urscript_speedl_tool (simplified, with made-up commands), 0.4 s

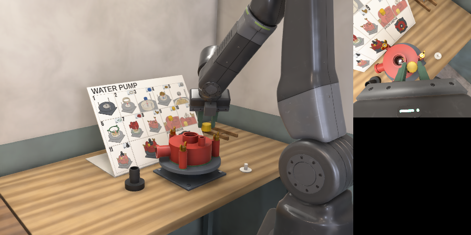R 94 303 983, -1 86 51, 100 0 2, 28. Base. Camera 484, 0 28 96, 100 -1 0

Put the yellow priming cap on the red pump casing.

speedl(in_tool([-0.029, -0.023, 0.003, 0.01, 0.00, -0.01]), a=5)
rq_move(255)
set_base([0.000, 0.000, 0.000])
